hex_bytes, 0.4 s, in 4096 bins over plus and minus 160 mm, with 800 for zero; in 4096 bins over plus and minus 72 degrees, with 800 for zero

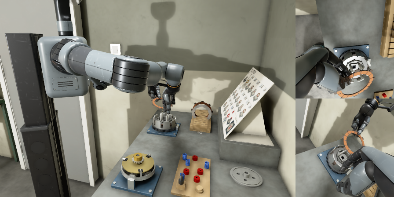R 95 347 914, 2 100 -9, -8 9 99, 13, tips 17 26 124, 25 67 125, 6 43 75, -13 40 67. L 64 348 1134, 27 32 -91, 10 -95 -31, 0, tips 17 -41 123, 24 -55 124, 6 -54 124, -14 -43 56. Base. Camera 524, 0 30 95, 100 1 0

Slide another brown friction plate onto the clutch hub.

8192979267CE80987DDD780080080080080080080080080080080080084E7A3919800800800FFF800800800800800800800800800800800800800800800
